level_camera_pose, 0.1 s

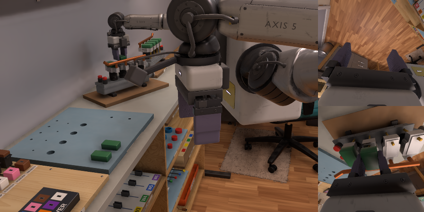R -210 388 1655, 0 100 0, 74 0 67, 34. L 52 237 518, 0 100 0, -16 0 99, 94. Base. Camera 1476, -2 37 93, 100 5 0
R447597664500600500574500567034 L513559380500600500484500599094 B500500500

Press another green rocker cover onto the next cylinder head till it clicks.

R447599664500600500574500567000
